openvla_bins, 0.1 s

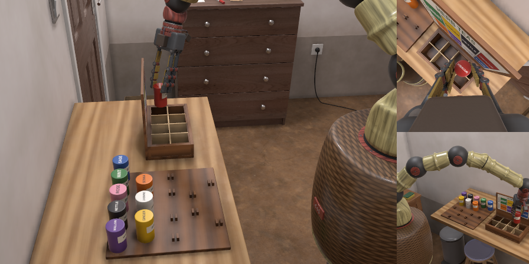R -126 -158 1432, -22 94 26, -78 -33 52, 44. Base. Camera 809, 0 -84 -54

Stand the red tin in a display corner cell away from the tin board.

126 129 135 128 128 128 81 128 128 128
